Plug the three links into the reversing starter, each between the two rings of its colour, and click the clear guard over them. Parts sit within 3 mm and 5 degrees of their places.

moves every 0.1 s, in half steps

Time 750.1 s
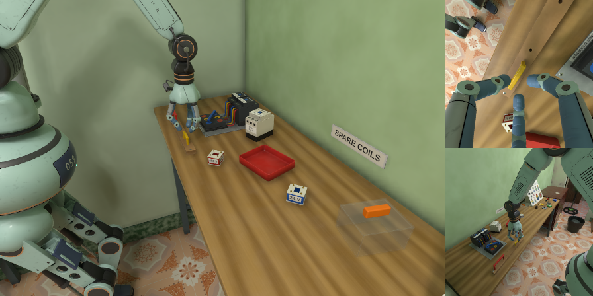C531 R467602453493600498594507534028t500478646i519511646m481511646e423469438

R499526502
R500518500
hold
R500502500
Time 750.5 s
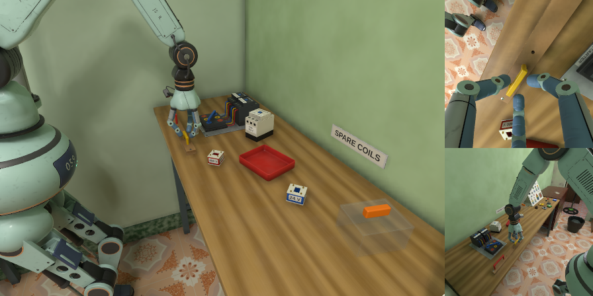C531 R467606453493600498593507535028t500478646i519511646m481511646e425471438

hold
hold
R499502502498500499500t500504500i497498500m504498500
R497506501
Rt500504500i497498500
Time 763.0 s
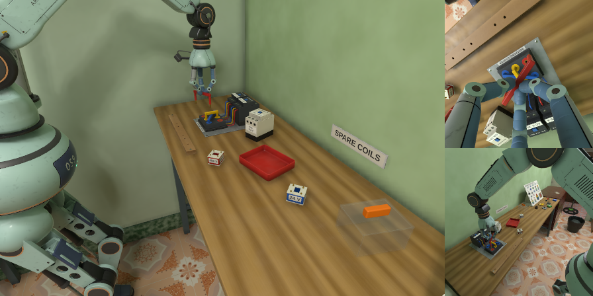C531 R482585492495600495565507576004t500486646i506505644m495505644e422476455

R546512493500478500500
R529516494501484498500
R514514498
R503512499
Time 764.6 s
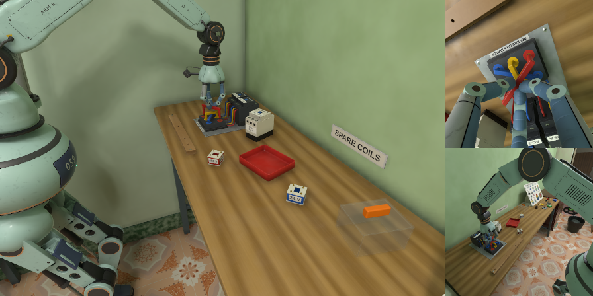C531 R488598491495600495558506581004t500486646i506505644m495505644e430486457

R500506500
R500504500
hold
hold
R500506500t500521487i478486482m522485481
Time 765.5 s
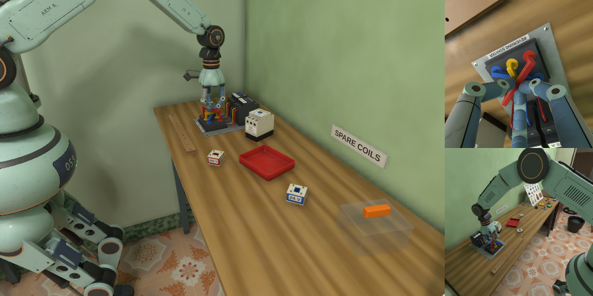C531 R488601491496600496558506581002t500487645i505505643m496505644e431488457

R500540500
R500540500m529481472
R500538500i472482474
R500530500
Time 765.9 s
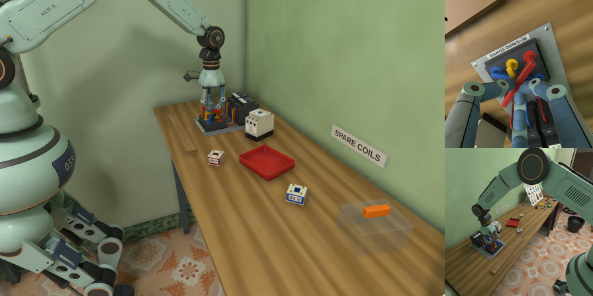C531 R488602491496600495558506581002t500486644i505505643m496505643e431489457

R500520500
R500512500
R500504500
hold
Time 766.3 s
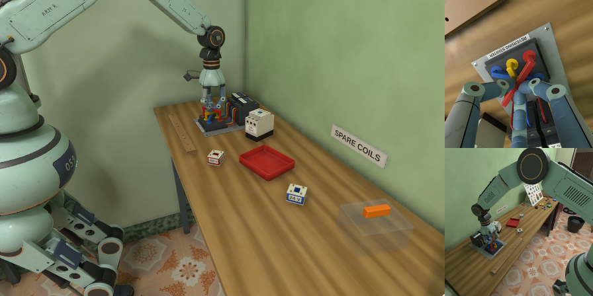C531 R488601491496600495558506581002t500486645i505505643m496505643e431488457

hold
R498500499t500522487i477486481m523485480
R500496500t500508497i491495495m509494495
R500494500500498500500t500499500i501500500m499500500
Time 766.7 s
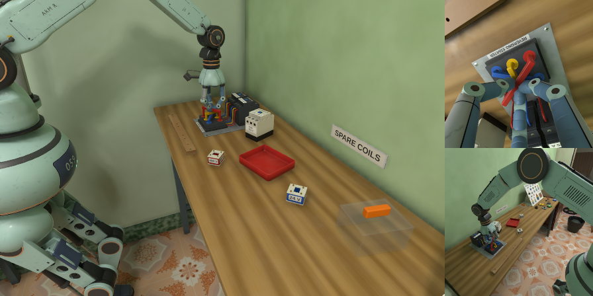C531 R488601491496600495558506581003t500485645i506505643m495505644e430488457

R499492502
R499492502498498499500t500500499m500500499
R500494500
R500496500
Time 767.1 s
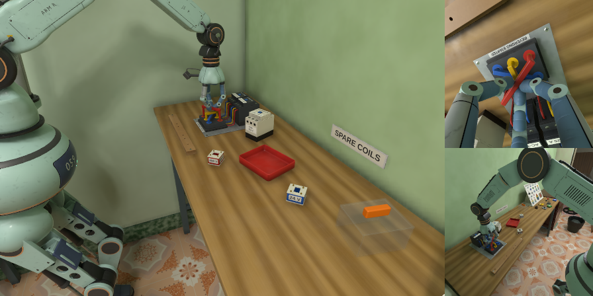C531 R488599491496600494557507582007t500483645i507506644m493506644e430487457

Rt500502499
hold
Rt500503498
Rt500498501i501499503m495501502
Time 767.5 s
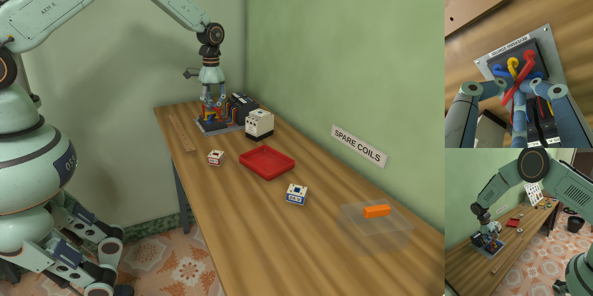C531 R488599491496600494557507582007t500483645i507506644m493506644e430487457

hold
R500502500t500497501
Ri497497501
Ri496497500
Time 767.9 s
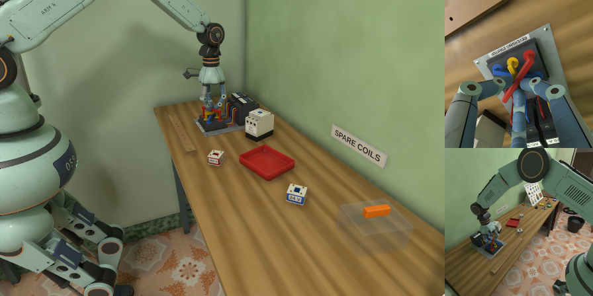C531 R488599491496600495557507582012t500480646i508506647m489507646e430487457

Ri497497499
Rt500512495i485491489m514492492
Rt500523488i473483476m527484480
Rt500528482i467480465m533481469
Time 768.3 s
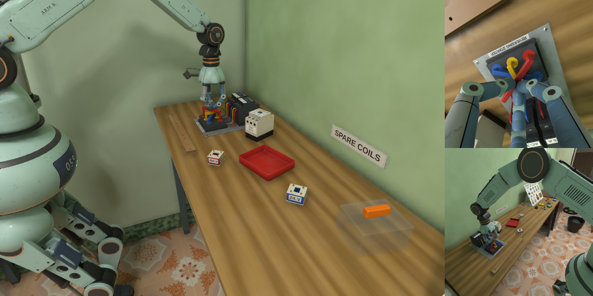C531 R488599492496600495557507582000t500489643i504503645m493503644e430487457

Rt500520487i470482469m529484473
Rt500521487i469482469m529484473
Rt500521486i469481468m530484472
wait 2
R496504498
R496514498
R497524496
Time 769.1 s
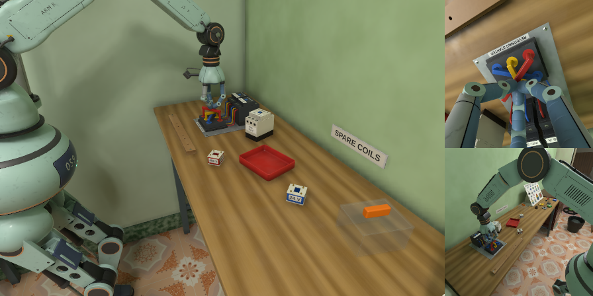C531 R488599492497600495557506582000t500489643i503503645m494503643e430487457

R497536496
R498544499
R498544499
R498540499t500520488
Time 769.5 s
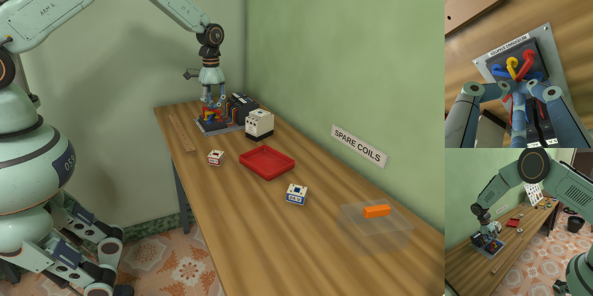C531 R488600492497600495557506582000t500490641i503504645m494504643e430488458

R498532499
R498522499
R498514499
R498506499
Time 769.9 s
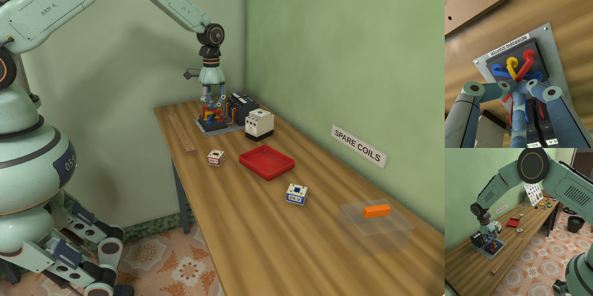C531 R488600492496600494557507582000t500489641i503503645m494504643e430488457

hold
hold
R496504498i469481469m529483473
Rt500512493i479487480m520488483
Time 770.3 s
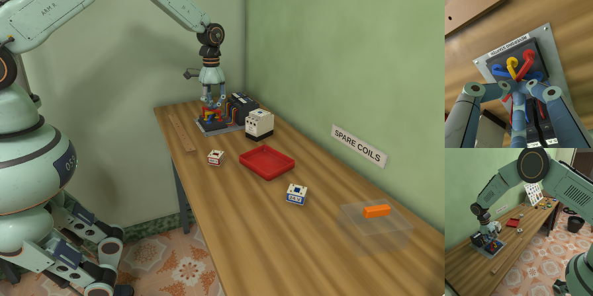C531 R488600492496600495557507582000t500490642i503503645m494504644e430487457

R498502499t500496501i502499496m499500497
Rt500484504i519509501m483509502
R496500498t500481505i520511502m482511503
R498496499t500481504
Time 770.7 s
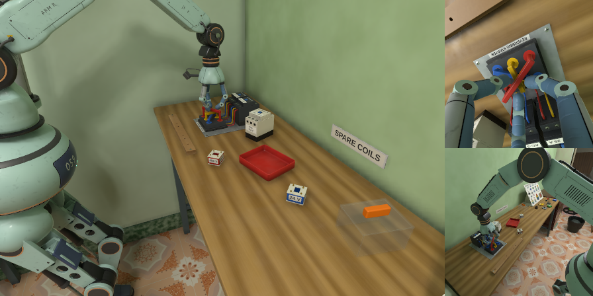C531 R488599491496600494557507582031t500474646i519511645m480511645e430487457

R500482500t500493502i509505502
R500470500t500499500
R498452499t500502500
R496440498
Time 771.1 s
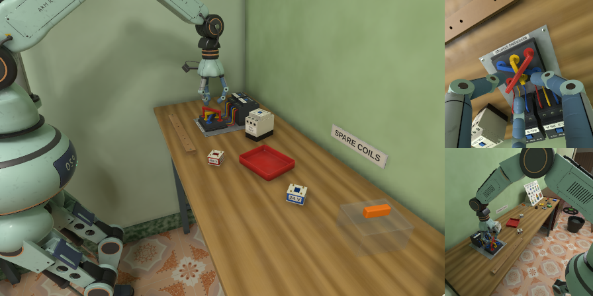C531 R488591491496600495557507582041t500471647i524514647m476514646e428483456

R490434497
R485442495t500501500
R491466496
R498490499
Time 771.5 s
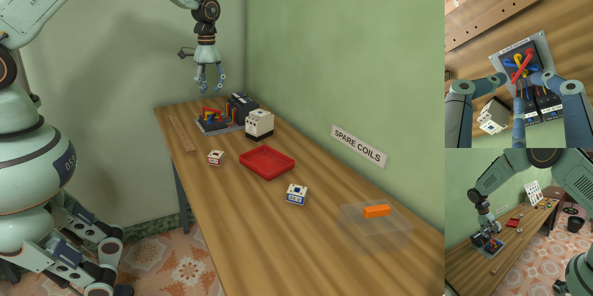C531 R486581491496600495557507582040t500472647i524514647m476514646e424476454

hold
hold
hold
B501498500
B503494500
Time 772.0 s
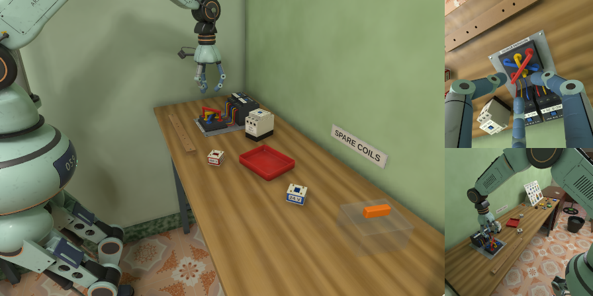C531 R486581491496600494557507582040t500472647i524514647m476514646e424476453

B505490500
B507486500
B509483500
B511479500
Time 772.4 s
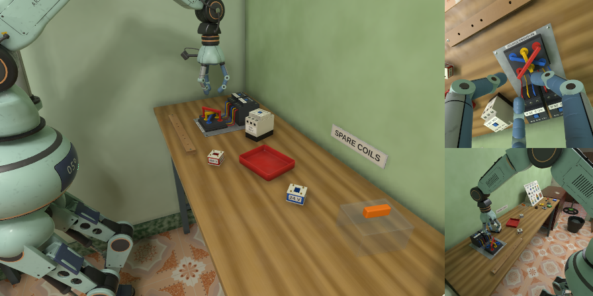C531 R490581485496600494557507582040t500472647i524514647m476514646e428476448

B512476500
B514473500
B515470500
B517467500
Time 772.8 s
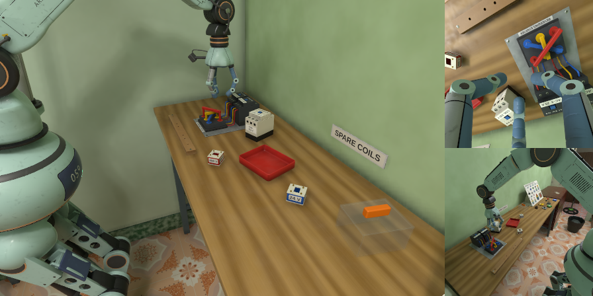C531 R497581475496600494557507582040t500472647i524514647m476514646e435476438

B518465500
B518465500
B518464500
B519463500
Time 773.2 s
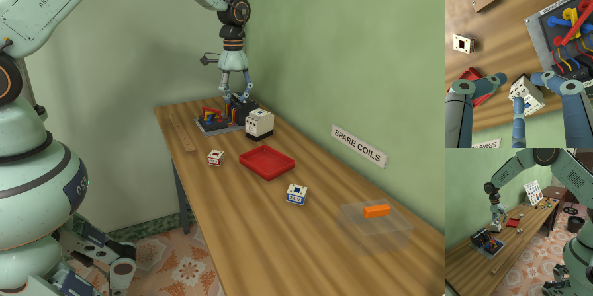C531 R508581461496600494557507582040t500472647i524514647m476514646e446476424

B520462500
B520462500
B519463500
B518464500
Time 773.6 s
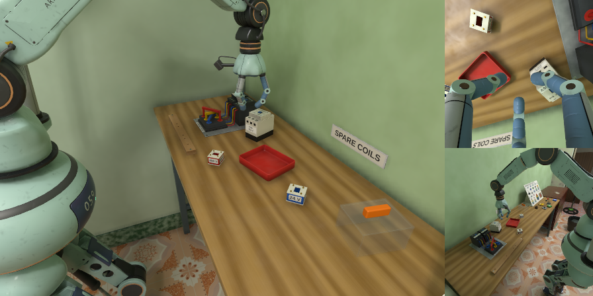C531 R520581446496600495557507582040t500472647i524514647m476514646e457476409

B517466500
B517467500
B516470500
B514472500
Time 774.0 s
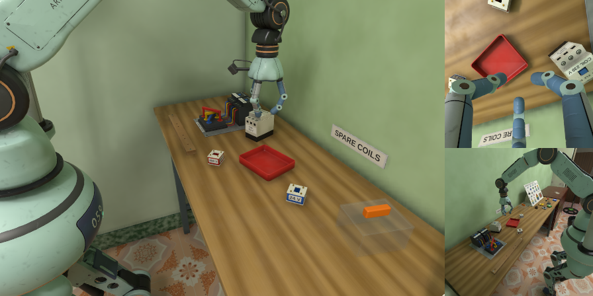C531 R529581433496600495557507582040t500472647i524514647m476514646e467476396

B513475500
R497500501 B511478500
B509482500
B507485500
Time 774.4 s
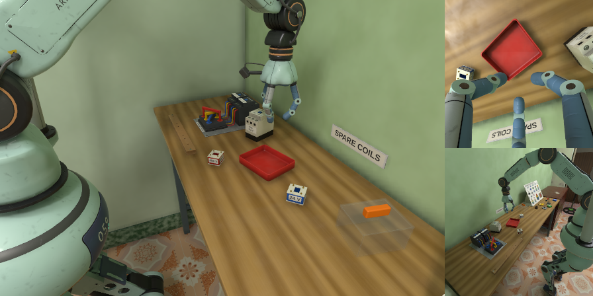C531 R536581424496600495557507582040t500472647i524514647m476514646e474476387

B506489500
B504493500
hold
hold
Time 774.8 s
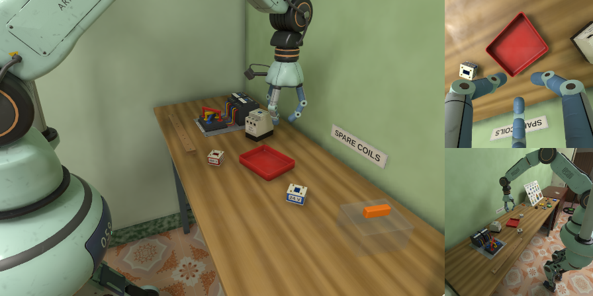C531 R538581421496600495557507582040t500472647i524514647m476514646e476476384

hold
hold
hold
R506500487
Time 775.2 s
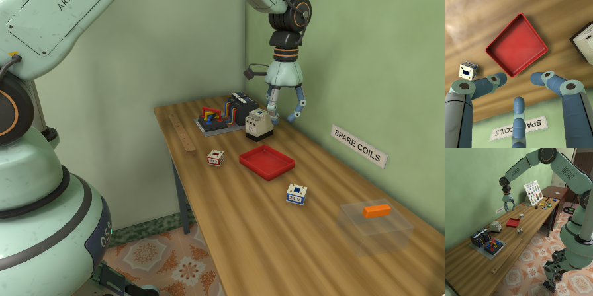C531 R538581421496600494557507582040t500472647i524514647m476514646e476476384

R513500473
R524500451500494500500
R532500433500488500500
R539500419503480499500
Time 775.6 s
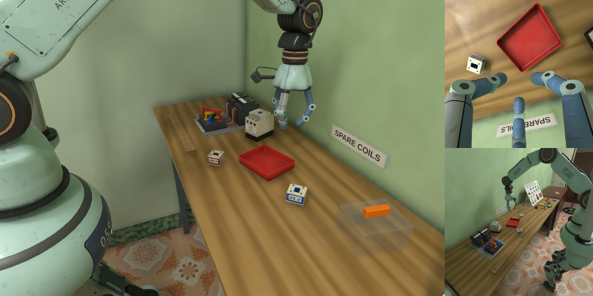C531 R543581411496600494553507585040t500472647i525514647m476514646e478476379

R544500410503476499500
R546500405503474499500
R546500405503474499500
R546500405501474498500
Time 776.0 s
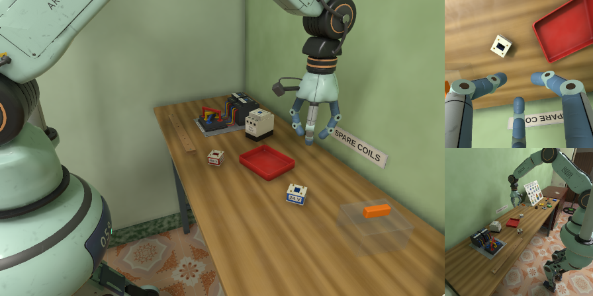C531 R552581391497600497536504593040t500472647i525514647m476514646e482476369

R546500405501472498500
R546502405501472498500
R547502403501474498500
R546502405501474498500
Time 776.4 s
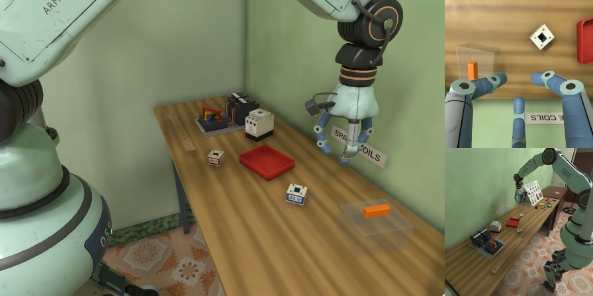C531 R562581369499600498516502599040t500472647i525514647m476514646e486479360

R545506406503474499500
R540512417503474499500
R533520432501474498500
R524528454501476498500
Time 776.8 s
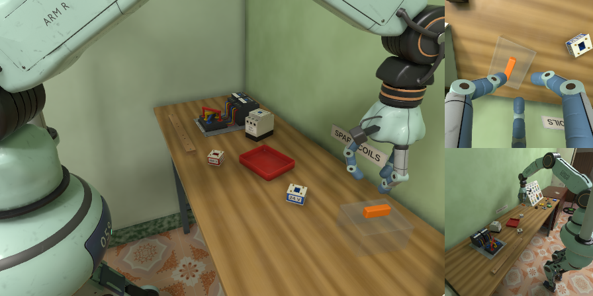C531 R571584351500600500496500600040t500472647i525514647m476514646e492486351

R514532471501480498500
R506526487501488498500
R502518496500494500500
R500508500
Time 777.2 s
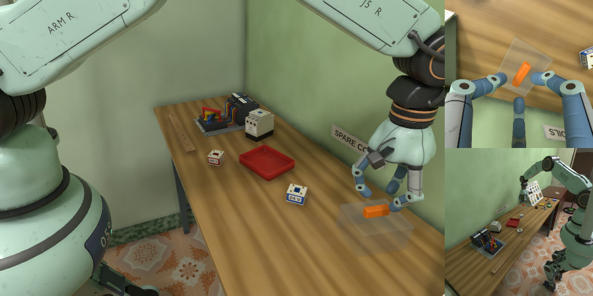C531 R573590347500600500485500599040t500472647i525514647m476514646e494490349

hold
hold
R496512509
R495526515498498499500
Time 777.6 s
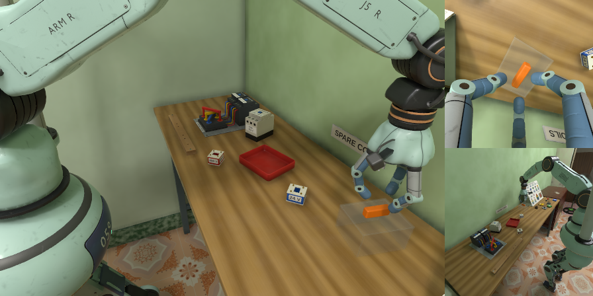C531 R573591348500600500485500599040t500472647i525514647m476514646e494490349

R497534512
R499534506
R500528500
R500518500
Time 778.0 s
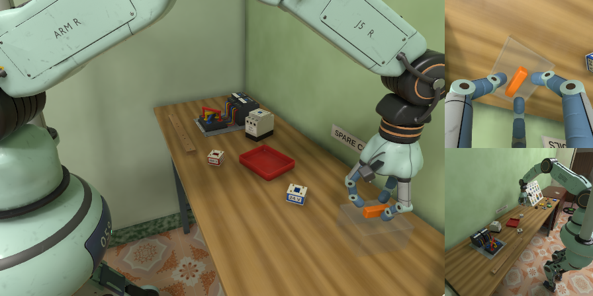C531 R572598349500600499484501599040t500472647i525514647m476514646e496493350

R500510500
hold
hold
hold
Rt500505500i495497500m503498501
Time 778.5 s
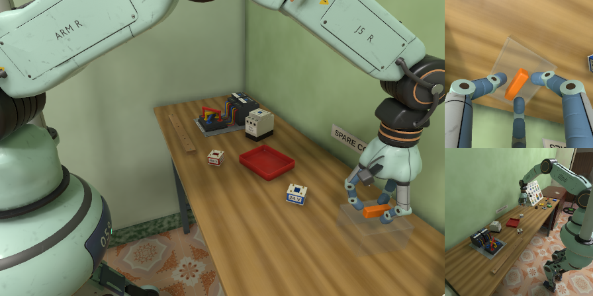C531 R572599349500600499484501599040t500472647i524514647m476514646e496494350

hold
Rt500505500i495497500m504498500
Rt500505500i495497500m505497500
Rt500505500i495497500m505497500
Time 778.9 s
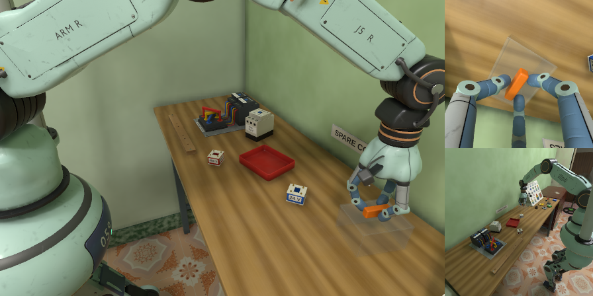C531 R572599349500600499484501599027t500479647i518510647m480512647e496494350

Rt500505500i495497500m505497500
Rt500505500i495497500m505497500
Rt500500499i495497500m505497500
Rt500499499i499499499m505497499
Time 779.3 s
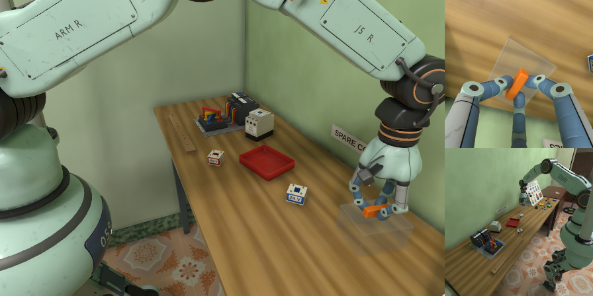C531 R572599349500600499484501599019t500481647i514509648m485509647e496494350

R500500500m506496499
Rm505496499
Rm505497500
Rm503498499
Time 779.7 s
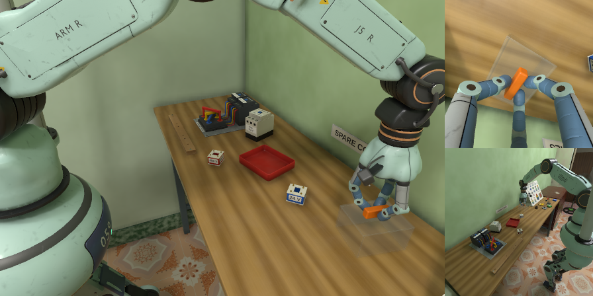C531 R572599349500600499484501599017t500479647i514508646m489507648e496494350

Rt500506497i493496496m507495495
Rt500513495i485492492m514491490
Rt500517492i481489488m518488487
R500490500i487491492m515488489
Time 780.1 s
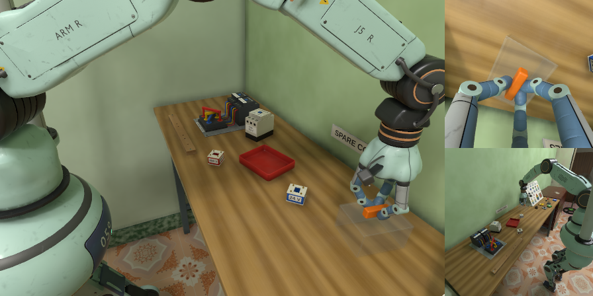C531 R572599349500600499484501599008t500481646i507506643m494506644e496494350

R500474500t500516492i490491493m513487490
R500452500m512487490
R498432499i491490493
R496414505500504500500
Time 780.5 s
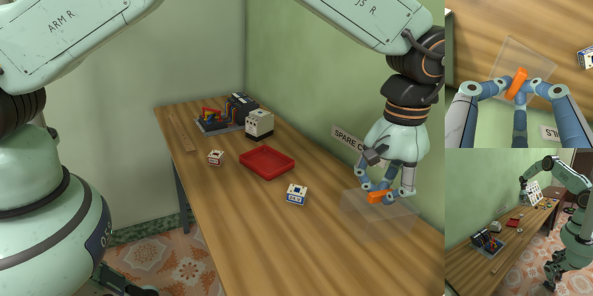C531 R572587349500600499485501599008t500481646i507506643m495506644e494489350

R491400514500508500500m511486491
R477406538500514500500
R457428570500522500500
R442456596499526502500i492490494m510485490
